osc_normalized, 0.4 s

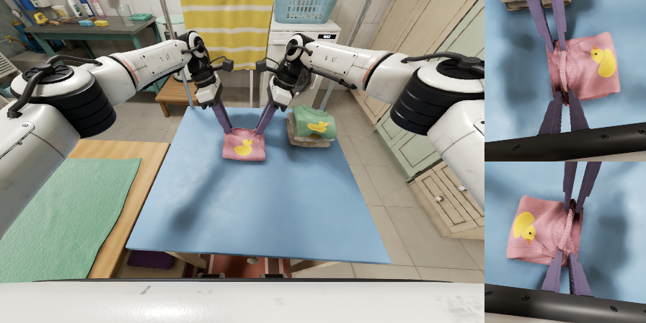R 603 -63 832, -9 33 -94, 99 -2 -11, 14. L 607 53 834, -12 -32 -94, -99 6 10, 14. Base. Head 0 52. Camera 145 0 1227, 61 0 -79, 0 -100 0

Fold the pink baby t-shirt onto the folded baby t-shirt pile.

[0.042, 0.000, -0.001, -0.012, -0.088, -0.014, 0.62, 0.044, -0.004, -0.008, -0.004, -0.077, 0.015, 0.63, 0.000, 0.000, 0.000, 0.000, 0.000]
